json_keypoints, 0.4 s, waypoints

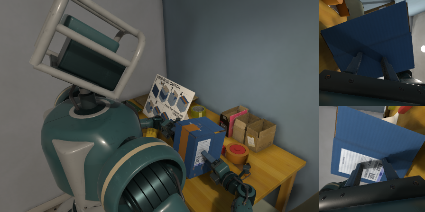R 426 -33 146, 15 99 2, 34 -3 -94, 51. L 440 128 148, 3 -100 3, -34 2 94, 50. Base. Camera -82 -497 756, 48 74 -46, 82 -57 -7
{"right": {"points": [408.0, -151.4, 143.5, 413.9, -31.7, 179.7, 437.9, -33.8, 113.0]}, "left": {"points": [436.5, 247.9, 144.3, 428.6, 128.8, 181.3, 452.2, 127.4, 115.2]}, "base": [0.0, 0.0, 0.000]}

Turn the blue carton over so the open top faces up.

{"right": {"points": [427.4, -148.5, 151.9, 402.8, -27.0, 169.3, 452.1, -30.4, 118.6]}, "left": {"points": [455.7, 239.8, 149.8, 417.1, 122.2, 166.9, 465.5, 119.7, 116.6]}, "base": [0.1, 0.1, 0.000]}
